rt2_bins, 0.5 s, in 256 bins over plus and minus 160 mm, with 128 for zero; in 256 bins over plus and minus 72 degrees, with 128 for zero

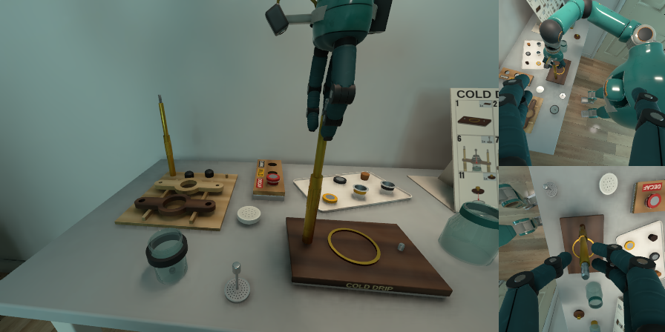R 451 -154 995, 1 0 -100, 96 -27 1, 25, tips 0 -22 145, 12 20 147, -12 20 147. L 380 86 1382, -16 -67 -72, -98 5 17, 126, tips 0 75 145, 12 -74 147, -12 -74 147. Base. Head -9 24. Camera 199 -14 1053, 90 -14 -41, -15 -99 0

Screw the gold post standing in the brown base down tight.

0 128 125 128 128 128 228 222 128 133 128 128 124 128 128 124 128 128 128 128 128 128 128 0 128 128 128 128 128 128 128 128 128 128 128 128 128 128
